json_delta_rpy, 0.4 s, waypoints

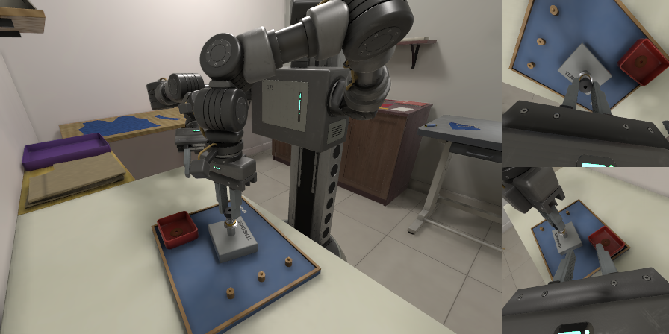R 561 98 134, 47 65 -60, 81 -59 0, 40. L 576 240 99, 0 0 -100, 20 -98 0, 23. Camera 815 581 388, -60 -68 -42, -74 67 -3

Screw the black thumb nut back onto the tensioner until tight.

{"right": {"position": {"x": 0.1, "y": 0.1, "z": -0.2}}, "left": {"position": {"x": 0.4, "y": 0.1, "z": -0.1}, "rotation": {"roll": 0.0, "pitch": 0.0, "yaw": -0.9}, "grip": 0.46}}
